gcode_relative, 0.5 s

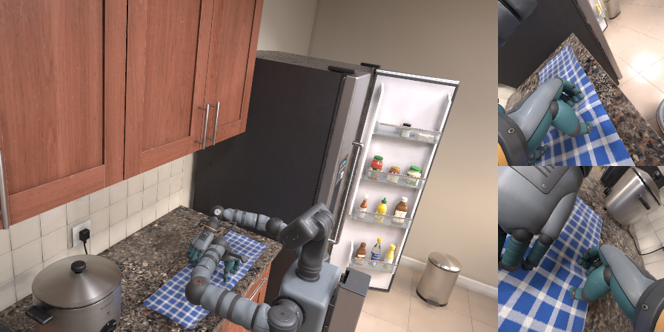R 526 -158 925, 1 0 -100, 6 100 0, 51, tips 15 11 124, 21 78 125, 4 77 125, -13 73 121, -28 74 109. L 387 -159 925, 1 -1 -100, 2 100 -1, 52, tips 14 -11 124, 21 -78 125, 4 -77 125, -13 -73 121, -28 -79 109. Camera -118 1004 1886, 37 -86 -35, -89 -43 14

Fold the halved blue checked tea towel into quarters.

T1 G91 G1 X0.3 Y0.0 Z-0.2 A0.0 B0.0 C0.0 S27.6
T1 M100 (thumb) -0.9 4.0 0.0
T1 M100 (index) -0.1 -5.3 0.1
T1 M100 (middle) 0.0 -5.8 0.0
T1 M100 (ring) 0.0 -8.6 0.3
T1 M100 (little) 0.0 -7.8 0.0
T2 G91 G1 X0.0 Y0.0 Z0.0 A0.0 B0.0 C0.0 S29.4
T2 M100 (thumb) 0.0 -2.4 -0.1
T2 M100 (index) -0.1 4.2 0.0
T2 M100 (middle) 0.0 4.9 0.1
T2 M100 (ring) 0.0 7.9 0.0
T2 M100 (little) 0.2 6.6 0.2
